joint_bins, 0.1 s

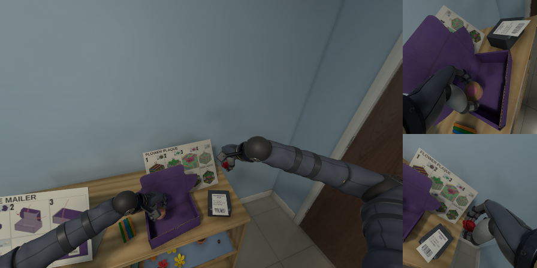R joints 69 66 -63 126 48 -75 58, 531 -259 329, 18 0 -98, 98 0 18, 22, tips 15 26 124, 24 62 125, 6 64 125, -10 41 59, -21 40 54. L joints 58 34 -76 101 46 -56 30, 537 49 133, 0 0 -100, -78 63 0, 47, tips 15 -15 124, 23 -77 126, 6 -76 125, -10 -41 60, -22 -41 55. Torso joints 807. Base. Camera 137 -27 725, 84 -26 -48, -29 -96 0

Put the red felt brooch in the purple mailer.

128 128 128 128 128 128 128 18 128 128 128 128 128 128 128 128 128 128 128 128 128 128 128 126 127 128 126 126 130 128 86 128 128 128 128 128 128 128 128 128 128 128 128 128 128 128 128 128 128 128
